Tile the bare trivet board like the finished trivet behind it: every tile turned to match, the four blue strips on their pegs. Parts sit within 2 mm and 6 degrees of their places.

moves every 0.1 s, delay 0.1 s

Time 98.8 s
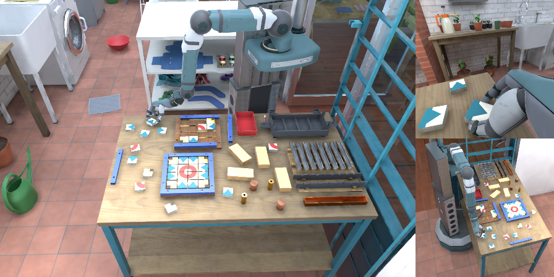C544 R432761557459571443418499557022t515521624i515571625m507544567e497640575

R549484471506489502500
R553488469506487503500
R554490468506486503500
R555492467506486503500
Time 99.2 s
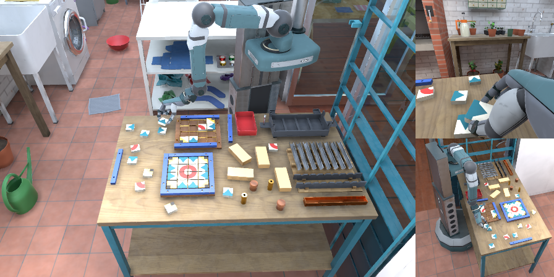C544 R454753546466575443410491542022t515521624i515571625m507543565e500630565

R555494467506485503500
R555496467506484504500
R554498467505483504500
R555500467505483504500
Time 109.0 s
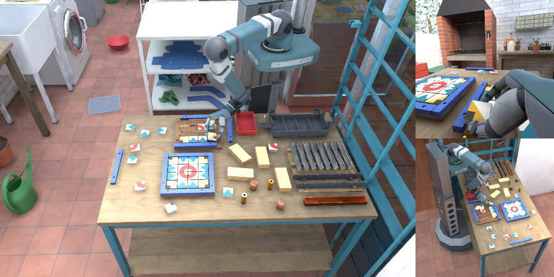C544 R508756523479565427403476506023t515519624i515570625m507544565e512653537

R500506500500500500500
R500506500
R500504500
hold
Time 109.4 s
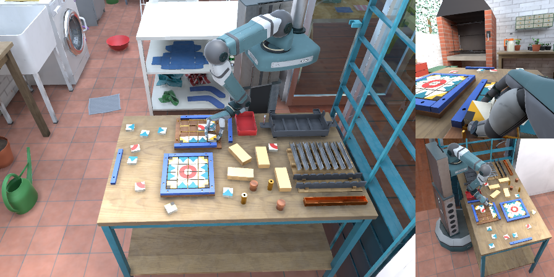C544 R508758523479565427403476506023t515519624i515570625m507544565e512656537

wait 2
R500500500t500504500i500496500
R500501500t500501500i500499500
Rt500498500i500502500
R500499500t500496500i500504500
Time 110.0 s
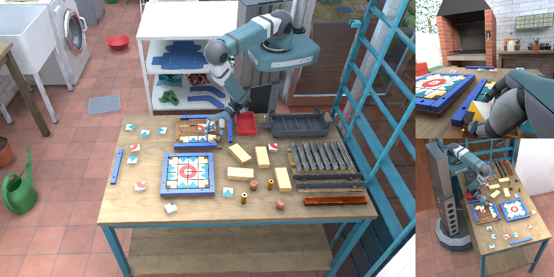C544 R508759523479565427403476506025t515518625i515571626m507544565e512656537

R500494500t500490500i500512500m500500502
R498489499m500499505
R487485496501501499500t500495500m500500506
R473484491503502498500m499500506
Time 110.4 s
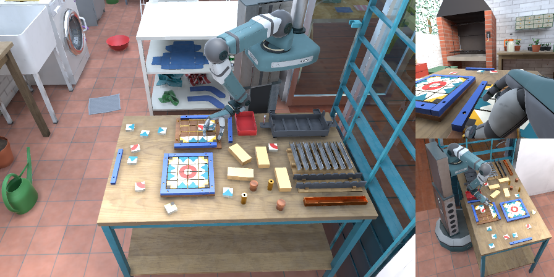C544 R506755523479566428403476507039t515509625i515582626m507544569e511651537

R457487485505502497500t500501500m499500505
R445491481507502496500
R439495480507502495500
R437497480507502494500
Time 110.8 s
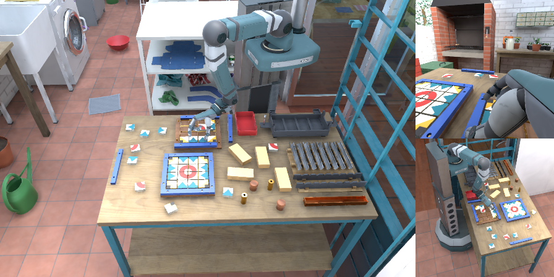C544 R485751515480573434402481508038t515510625i515583626m506544574e510634541

R438499480507502494500
R438499481507501495500
R438501481508500495500
R437502481507500494500
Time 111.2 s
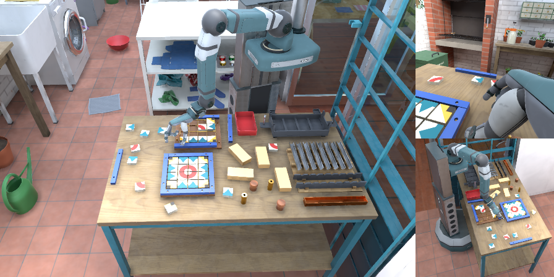C544 R462751507485579441401487508038t515510625i515583626m506544574e509628544

R437504482507500494500
R437505482507500494500
R438507482506500495500
R441509483506500495500
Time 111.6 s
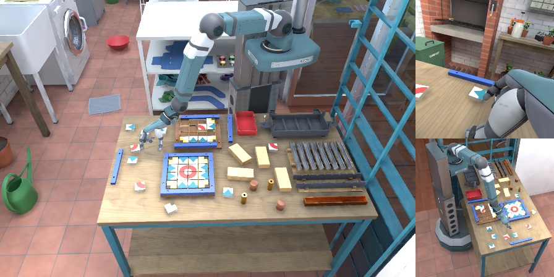C544 R433754497493586450400496507038t515510625i515583626m506544574e506637546

R452513487505499496500
R466514491503499497500
R482510496
R494505500500500500500
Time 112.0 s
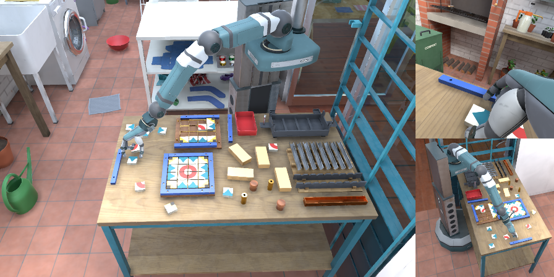C544 R417758492498589455400500506038t515510625i515583626m506544574e505653547

hold
hold
R500501500500500500500
hold
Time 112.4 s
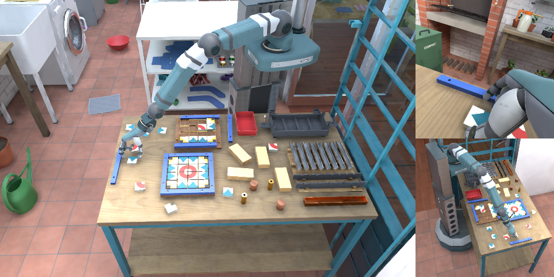C544 R417759492497589455400500506038t515510625i515583626m506544574e505654547

R501503500t500504500i500495500
R501508501
R500511501t500504500
R500511500t500504500i500495500
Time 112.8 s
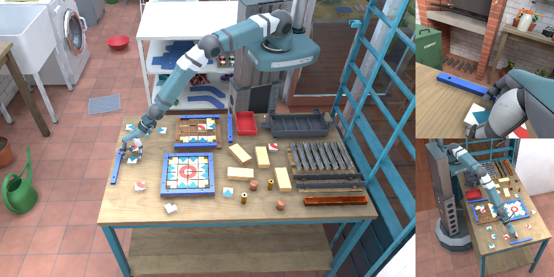C544 R417761492497589455400500506033t515514625i515579626m506544574e505657547

R500508500i500495500
R500505500t500504500i500494500
R500503500t500504500i500494500
Rt500505500i500494500
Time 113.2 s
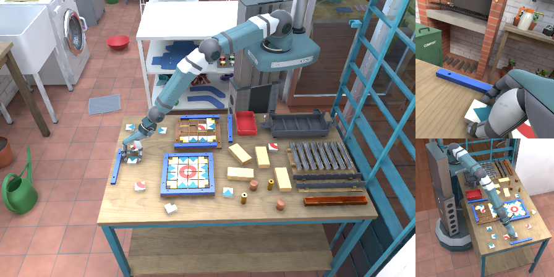C544 R417764492497589455400500506025t515518625i515573626m506544574e506660548

Rt500505500i500494500
Rt500501499i500497499
R500500500504496500500t501505499i501494499m500500499
R500499500512489500500t501507498i501493498m500500497
R501499499517482501500i501493499
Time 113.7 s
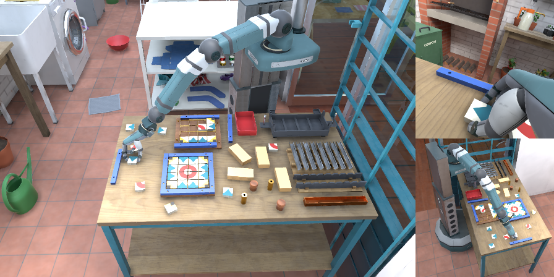C544 R417764492499591459400500502023t515519624i515571625m506544573e506660548

R501499498519478502500t500507499m500500497
R501499498519477503500m500500497
R502499498518476504500m500500497
R502500498516477506500
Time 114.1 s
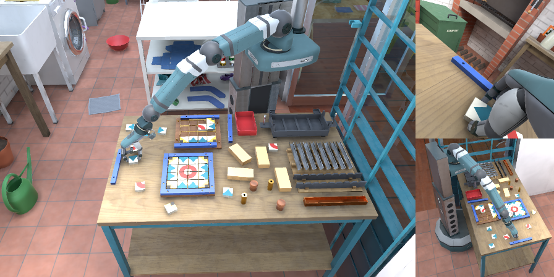C544 R418764493504599486405500470022t515520624i515571626m506544569e507664547

R502500498515478507500m500500497
R502500498511483505500
hold
R504494503m500501498
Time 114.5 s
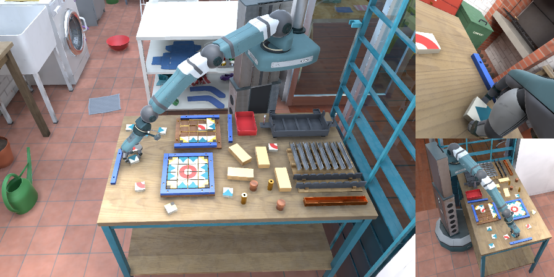C544 R418764493497600505417500445022t515520624i515571626m506544566e508665546

R511483509499502499500
R523477519499504497500
R537479531499506496500
R547485539498508494500
